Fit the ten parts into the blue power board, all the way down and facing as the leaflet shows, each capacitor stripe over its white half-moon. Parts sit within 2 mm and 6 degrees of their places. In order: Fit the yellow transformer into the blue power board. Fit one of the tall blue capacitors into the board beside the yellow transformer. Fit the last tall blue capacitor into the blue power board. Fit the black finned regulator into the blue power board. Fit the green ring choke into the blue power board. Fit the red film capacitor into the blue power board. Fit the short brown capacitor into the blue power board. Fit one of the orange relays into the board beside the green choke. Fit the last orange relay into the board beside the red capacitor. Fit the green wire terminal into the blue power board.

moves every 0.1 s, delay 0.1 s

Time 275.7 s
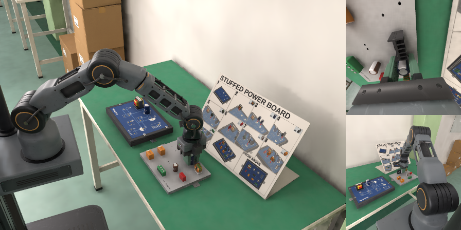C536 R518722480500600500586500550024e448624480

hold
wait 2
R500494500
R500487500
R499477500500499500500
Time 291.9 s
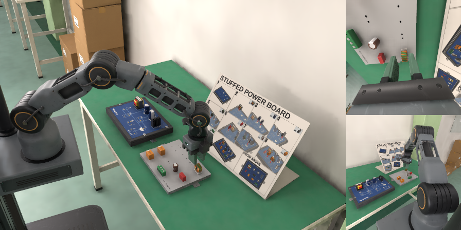C536 R523713471500600501584500555026e447624475

hold
R500500501499500499500
hold
hold
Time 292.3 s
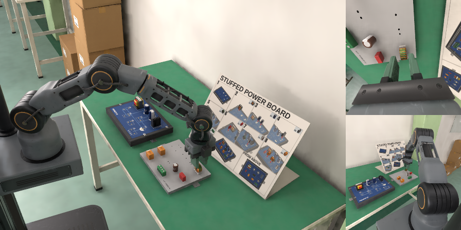C536 R524714469500600500586500551026e448626475

R500502501
R500505502
R500510502
R500514501
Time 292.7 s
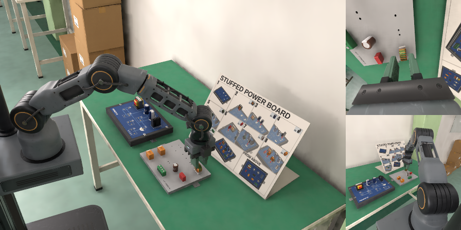C536 R524715469500600500586500551026e449626475

R500516500
R500515500
R500511500
R500508500
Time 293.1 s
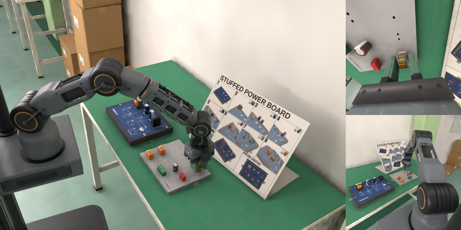C536 R524721470500600500586500551026e450629475

hold
hold
R500499500500500500474
hold
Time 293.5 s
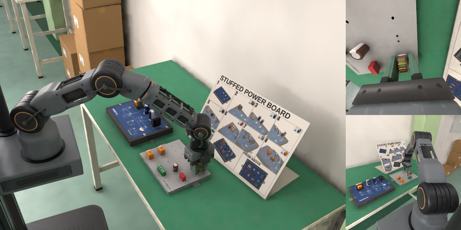C536 R524723470500600500586500551026e451630475

hold
hold
hold
hold
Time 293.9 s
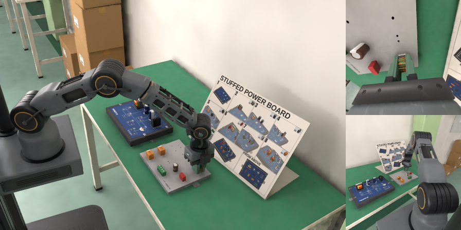C536 R524723470500600500586500551013e451630475

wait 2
R500495500
R499489501
R496477505
R492468510
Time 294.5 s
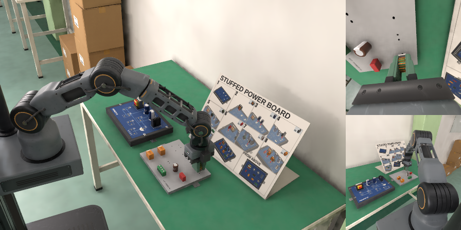C536 R524720470500600500586500551013e450629475

R485459519
R477457528
R470459540
R464466547
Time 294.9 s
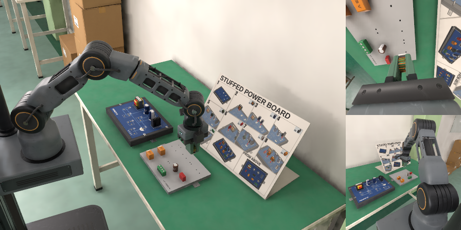C536 R516703479501600500586499551013e442617478

R461478550
R460487551
R459495552
R460499552501500501500
